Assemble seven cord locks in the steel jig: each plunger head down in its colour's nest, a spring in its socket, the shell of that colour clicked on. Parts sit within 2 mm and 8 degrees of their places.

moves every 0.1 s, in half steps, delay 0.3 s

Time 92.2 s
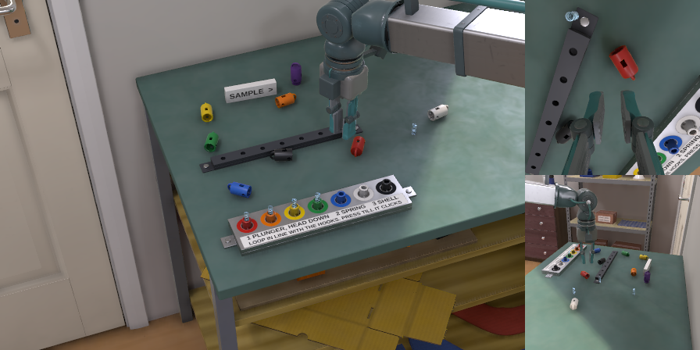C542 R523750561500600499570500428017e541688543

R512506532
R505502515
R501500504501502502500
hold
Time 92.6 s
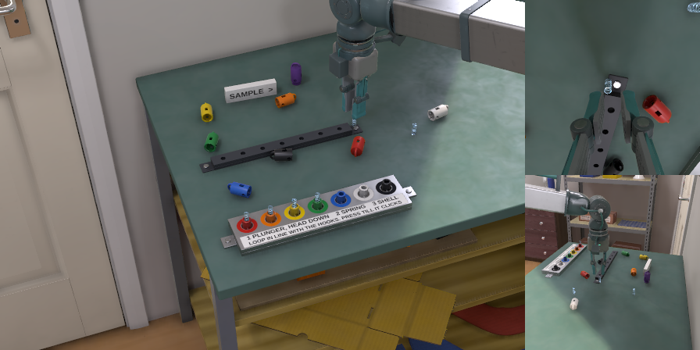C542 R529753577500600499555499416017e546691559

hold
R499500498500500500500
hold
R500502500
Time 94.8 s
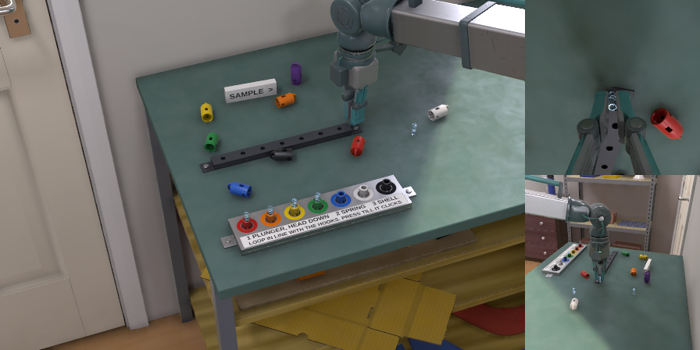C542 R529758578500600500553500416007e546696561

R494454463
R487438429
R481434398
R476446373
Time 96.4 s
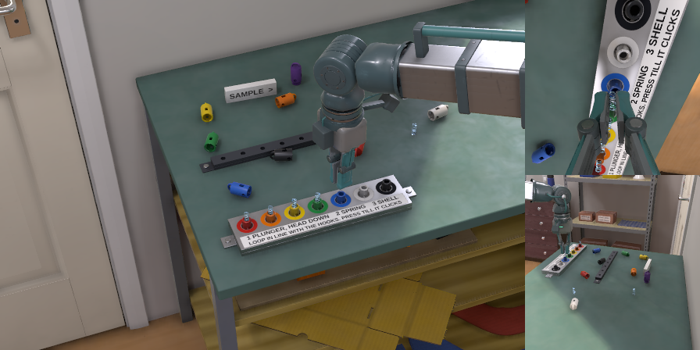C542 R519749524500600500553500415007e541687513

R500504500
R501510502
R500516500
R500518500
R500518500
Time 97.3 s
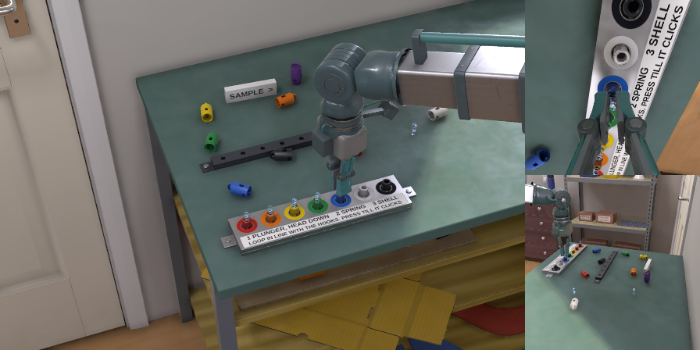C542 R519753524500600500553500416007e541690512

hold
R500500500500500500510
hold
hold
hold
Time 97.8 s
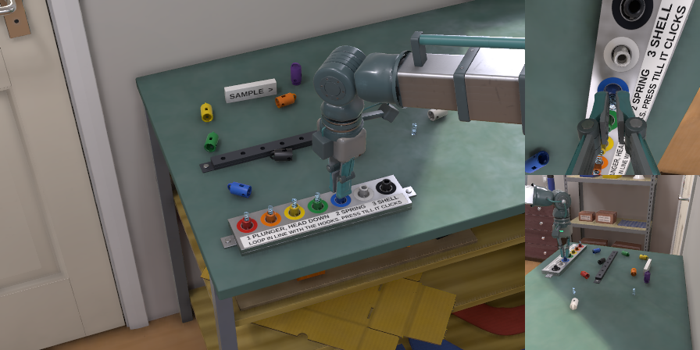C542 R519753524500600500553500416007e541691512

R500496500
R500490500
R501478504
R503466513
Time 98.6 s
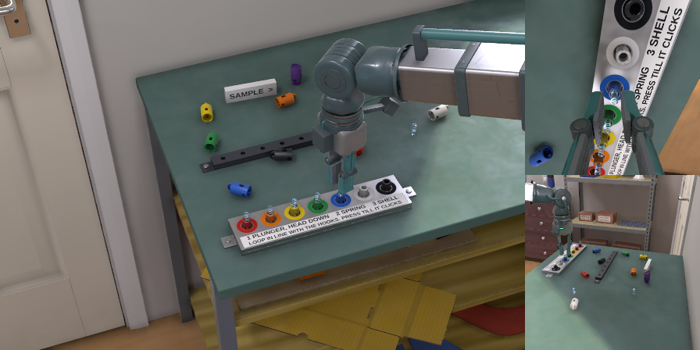C542 R519750525500600500554500416017e541689513

R514498651500496500500
R515500656500496500500
R516500657502496499500
R516502657502496499500
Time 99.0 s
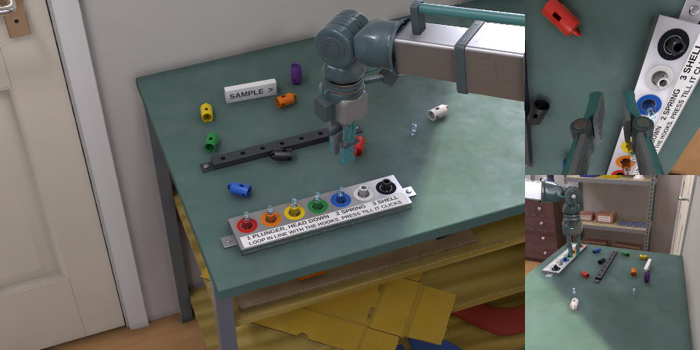C542 R521747542500600500555500417017e541686526

R514504659502496499500
R513508657500496500500
R513514657500496500500
R516520657502494499500
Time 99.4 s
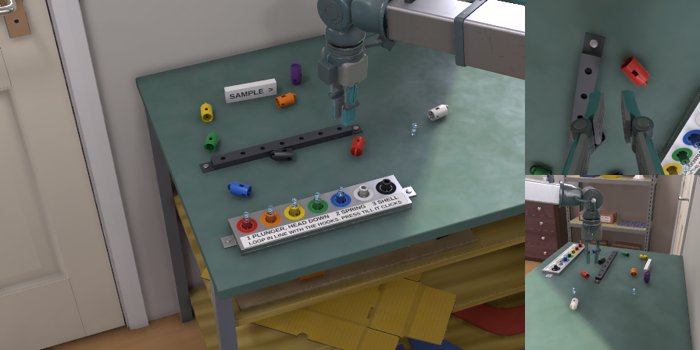C542 R523747568500600499557500418017e541686549

R515526653
R513528644503496500500
R512524619
R508516583501498502500
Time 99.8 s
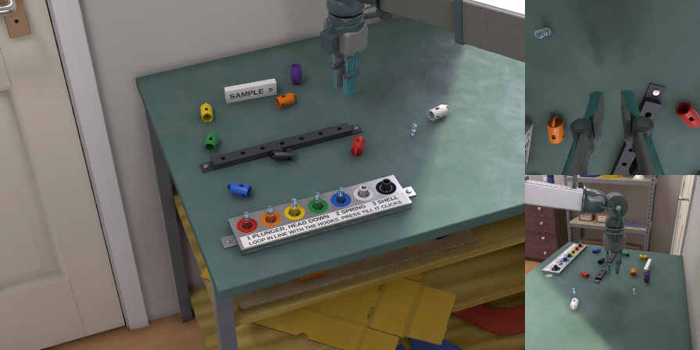C542 R525749594500600499559499419017e541688573

R506508547
R503504521
hold
hold
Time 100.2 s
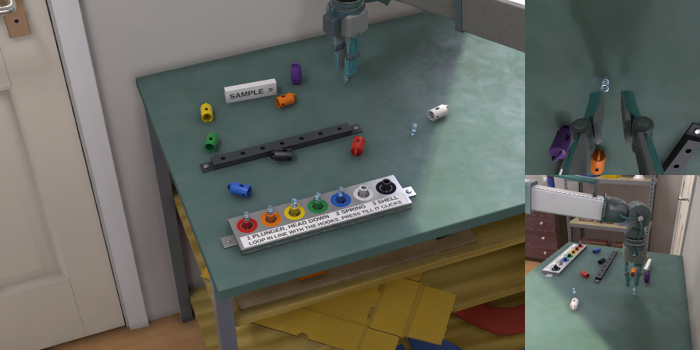C542 R527753612500600500561500420017e542692592

hold
R499512498
R499524498499498498500
R499532498
R500528500
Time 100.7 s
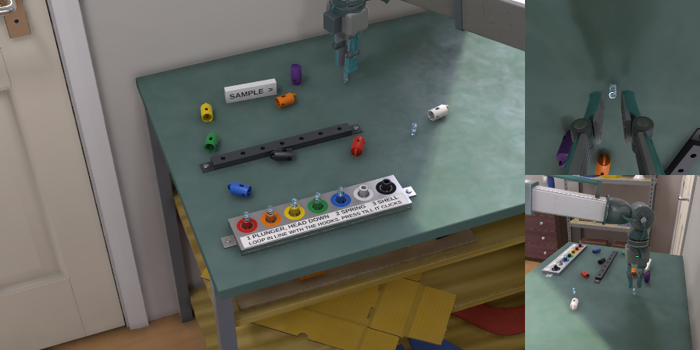C542 R527753614500600500561500420017e542692594

R500518500
hold
R500504500
hold
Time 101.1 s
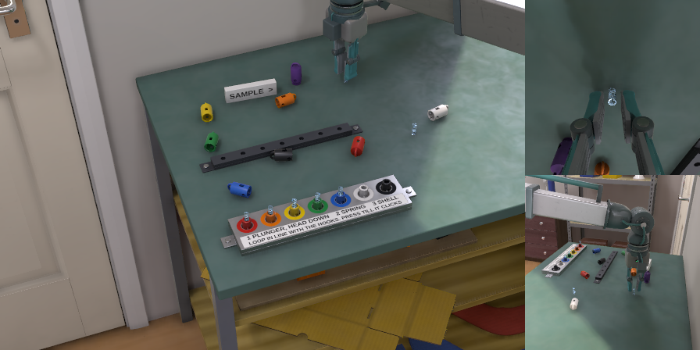C542 R527758614500600499561499421017e542696594

hold
hold
R500500500502500499490
hold
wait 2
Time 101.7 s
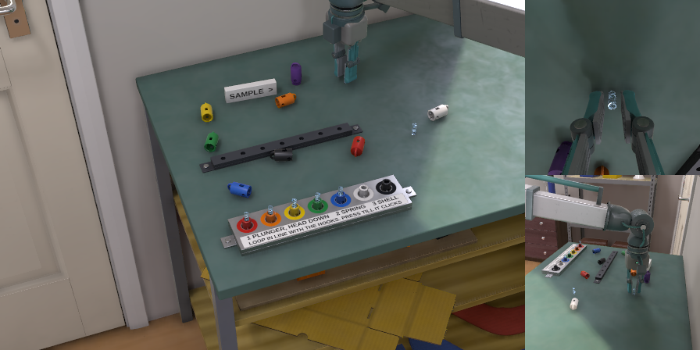C542 R527759614500600499561499421017e542697594

hold
hold
R500496500500500500497
R500492497
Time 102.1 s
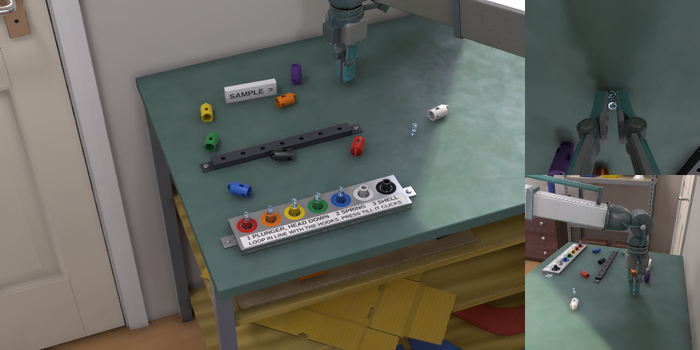C542 R527759614501600500561500421007e541697594

R501476483
R502454459
R502436425
R503430387
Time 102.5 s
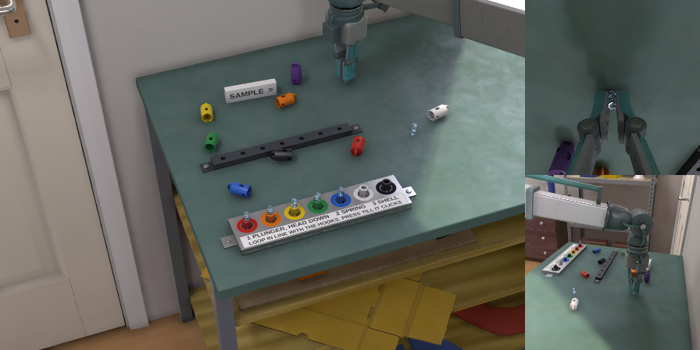C542 R527758613501600500561500421007e541697594

R503442358
R504462344
R504480339498500501500
R503492337
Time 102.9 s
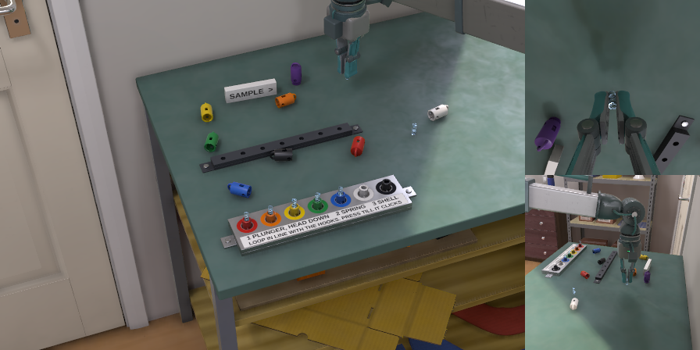C542 R527750604501600500561500421007e542689584

R503500337
R503504337
R503510337
R503516337
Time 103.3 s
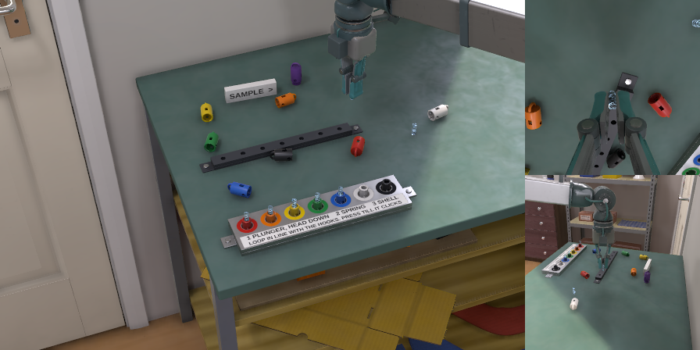C542 R528745578500600500561500421007e545684560

R502518343
R505520351
R504516378
R503512414
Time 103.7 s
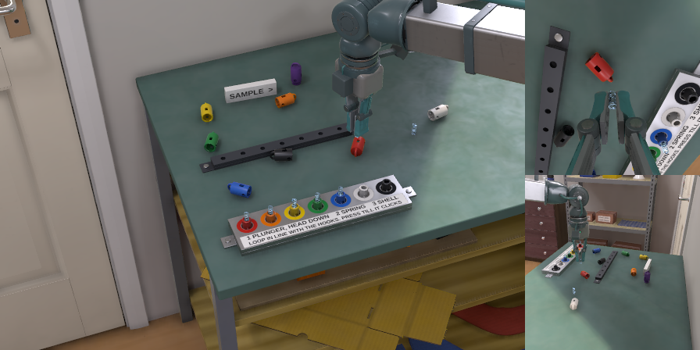C542 R528746551500600500561500421007e547685536

R501506452
R500504479
hold
R500500497
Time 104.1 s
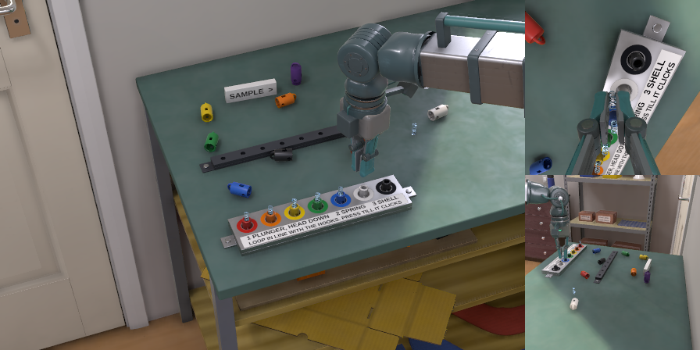C542 R529749530500600500561500421007e550687517

hold
hold
R500504500
R502510499
R502516499
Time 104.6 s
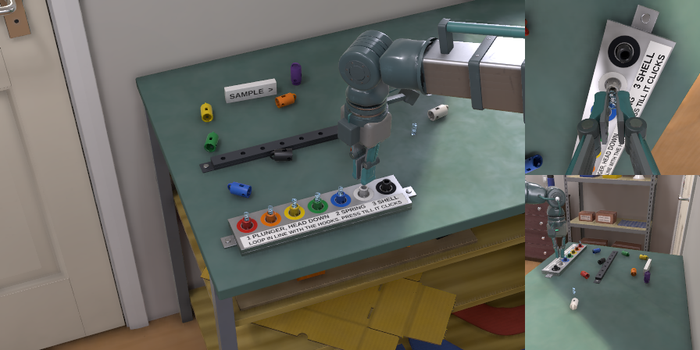C542 R529749527500600500561500421007e550687515

R502518499
R500518500
R500516500
R500512500
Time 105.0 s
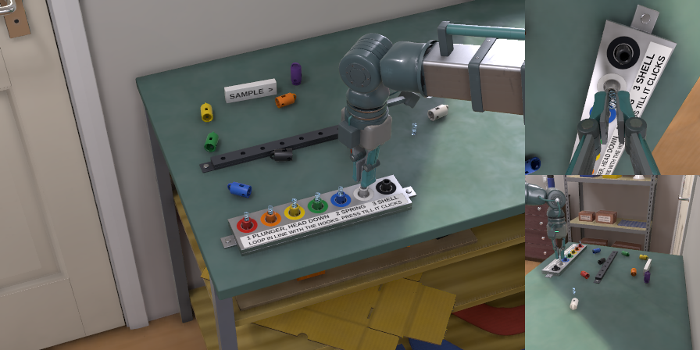C542 R529751527500600500561499421007e550688515

hold
hold
hold
hold
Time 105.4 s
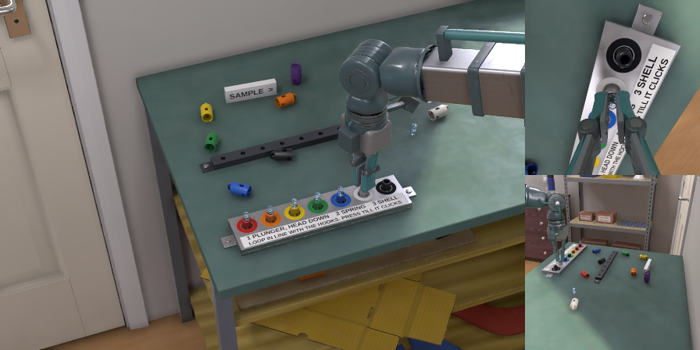C542 R529753527500600500561499421007e550691515

R500500500500500500510
hold
hold
hold
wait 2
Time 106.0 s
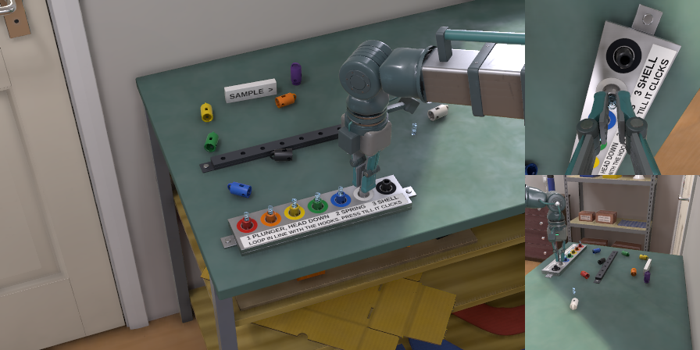C542 R529753527500600500561500421011e550691515

R501496502
R501488502
R508478512
R518466530
R534466555
R550474583
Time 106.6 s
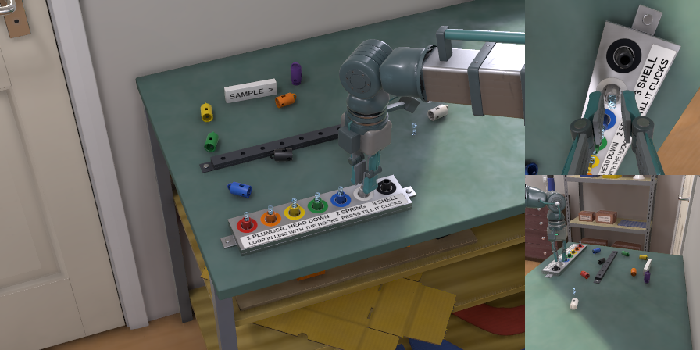C542 R529753527500600500561500421017e550690515

R564490603
R571502613
R573512616
R573520619
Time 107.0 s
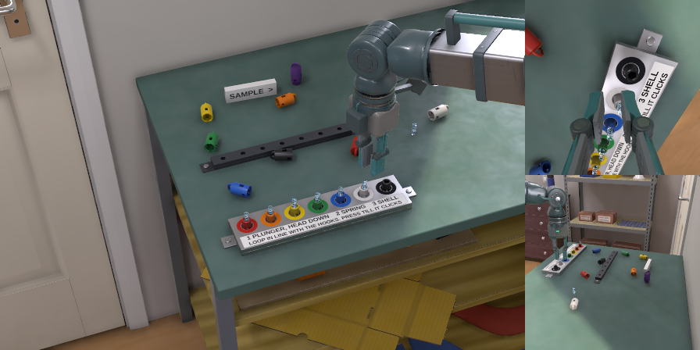C542 R534748534500600499561500421017e554686521

R572526615
R567528609
R555524589
R539516564
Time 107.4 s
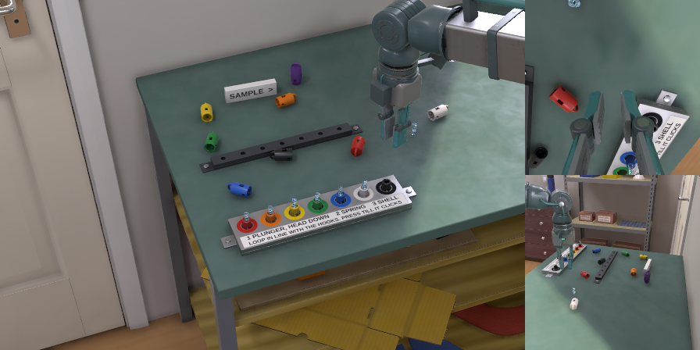C542 R545749553500600499561499421017e563687537

R523510536
R511504517
hold
hold
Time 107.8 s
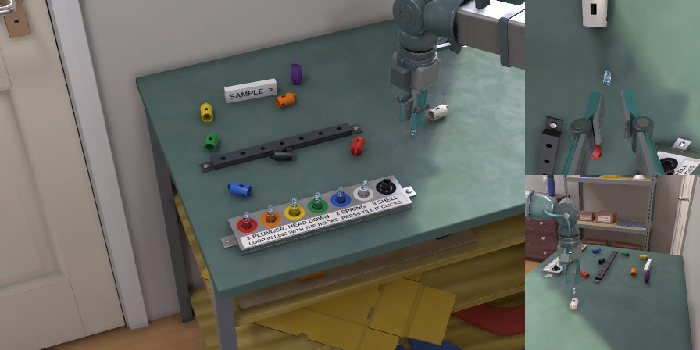C542 R555753569500600499561499421017e570691550

hold
R499512498
R499524498501502502500
R499532498
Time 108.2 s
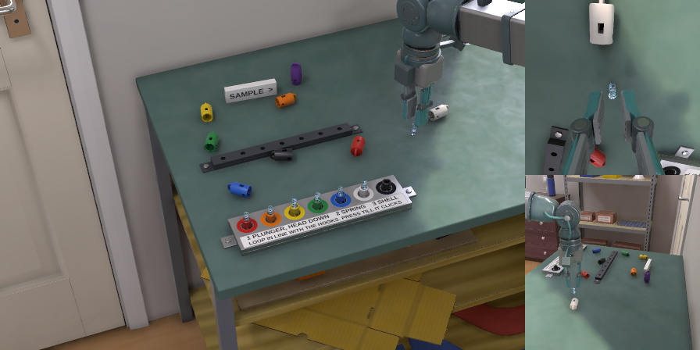C542 R556753571500600500561500421017e571691552

R500530500
hold
hold
hold
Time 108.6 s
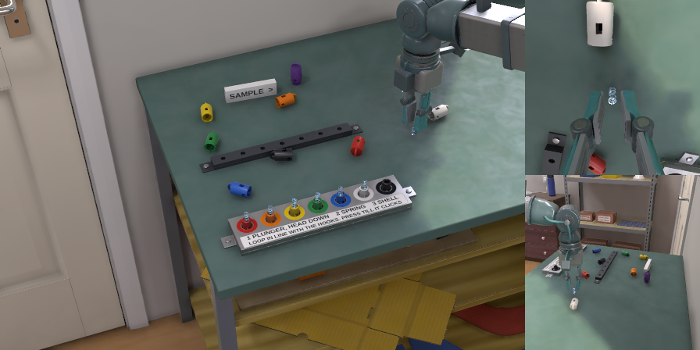C542 R556757570500600500561500421017e571694552

hold
R500502500500500500490
hold
hold
hold
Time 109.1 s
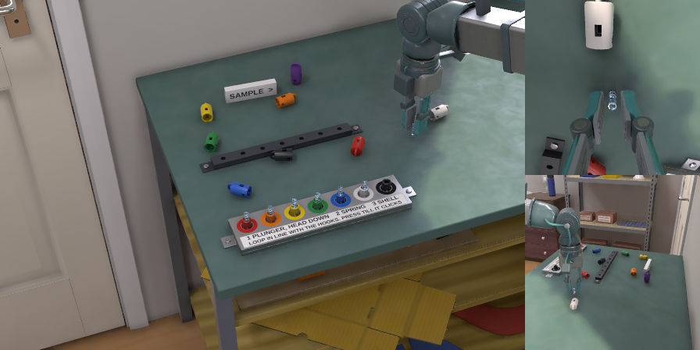C542 R556759571499600500561500421017e572695552

R500498500
R499494498
R498484494500500500497
R489464475
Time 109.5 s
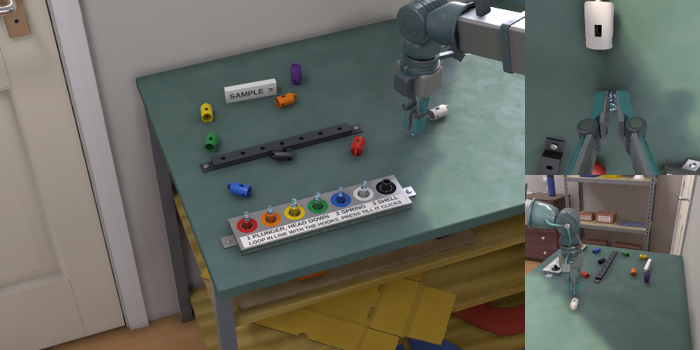C542 R556759571499600500561500420007e572696552

R480448452
R464442418
R453448390
R445466371
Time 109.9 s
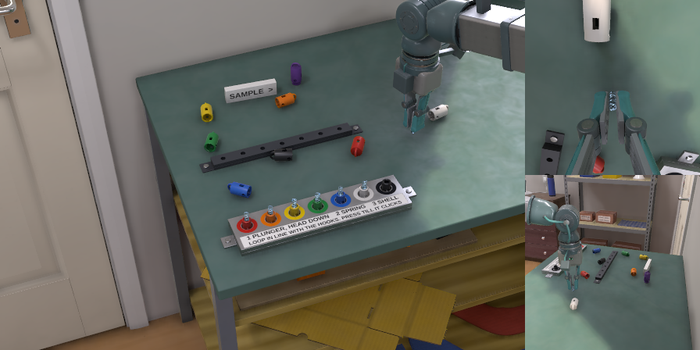C542 R555756569499600500561500421007e571694551

R441482363
R444500366
R450508380
R462512409
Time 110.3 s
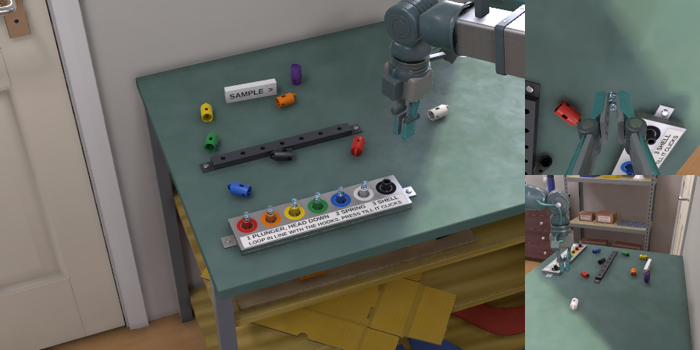C542 R548748551500600501561501421007e567686537

R476510441
R488506471
hold
hold
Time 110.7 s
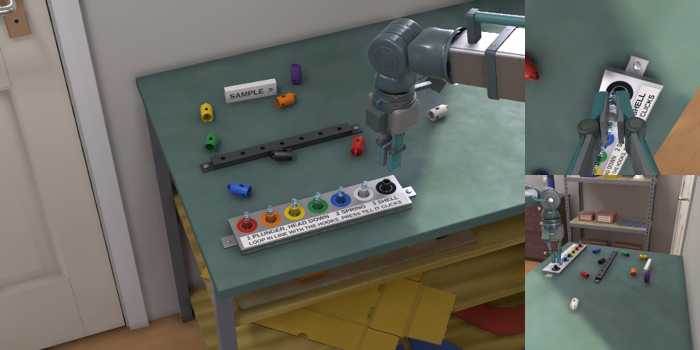C542 R540749533500600501561501421007e560686519

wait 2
R498506501
R498510501500498500500
R497516500
R500518500
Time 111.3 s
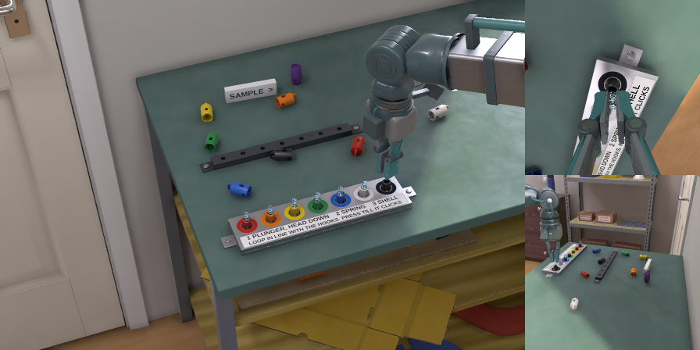C542 R539749530500600500561500420007e560687516

R500518500
R502516499
R500512500
hold
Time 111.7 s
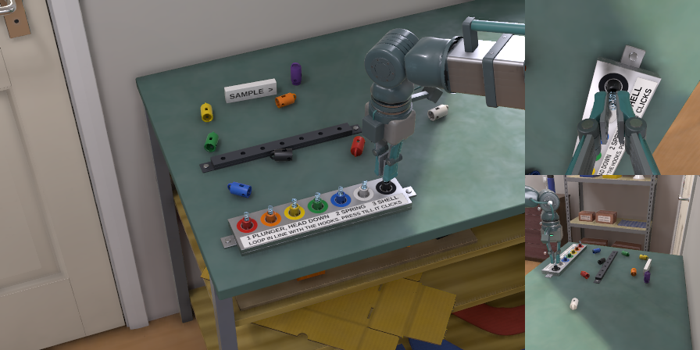C542 R539751530500600500561500421007e559689517

hold
R500500500
hold
hold
